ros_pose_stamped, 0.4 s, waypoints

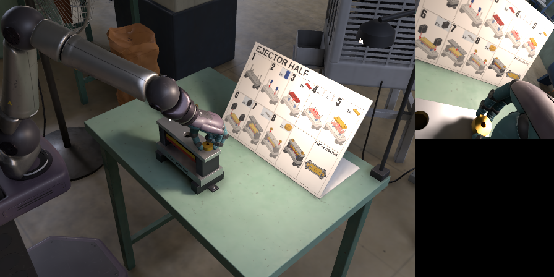R 422 -390 149, 3 3 -100, 93 -36 1, 21, tips 14 28 124, 24 63 125, 5 64 125, -10 43 56, -22 42 50. Base. Camera -164 -1069 918, 50 58 -64, 76 -65 0
pose: {position: {x: 0.4222, y: -0.3898, z: 0.1490}, orientation: {x: -0.826, y: -0.564, z: -0.021, w: 0.006}}
gripper: {position: 0.0210}
thumb: {thumb_x: 0.0144, thumb_y: 0.0278, thumb_z: 0.1239}
index: {index_x: 0.0238, index_y: 0.0632, index_z: 0.1249}
middle: {middle_x: 0.0053, middle_y: 0.0643, middle_z: 0.1249}
ring: {ring_x: -0.0102, ring_y: 0.0432, ring_z: 0.0558}
little: {little_x: -0.0219, little_y: 0.0420, little_z: 0.0504}
base: {forward: 0.0000, left: 0.0000, turn_left: 0.000}

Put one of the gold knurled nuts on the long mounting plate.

pose: {position: {x: 0.4272, y: -0.3914, z: 0.1481}, orientation: {x: -0.826, y: -0.564, z: -0.002, w: 0.002}}
gripper: {position: 0.0329}
thumb: {thumb_x: 0.0142, thumb_y: 0.0201, thumb_z: 0.1243}
index: {index_x: 0.0237, index_y: 0.0715, index_z: 0.1252}
middle: {middle_x: 0.0053, middle_y: 0.0725, middle_z: 0.1252}
ring: {ring_x: -0.0103, ring_y: 0.0428, ring_z: 0.0567}
little: {little_x: -0.0213, little_y: 0.0416, little_z: 0.0508}
base: {forward: -0.0001, left: -0.0001, turn_left: 0.000}
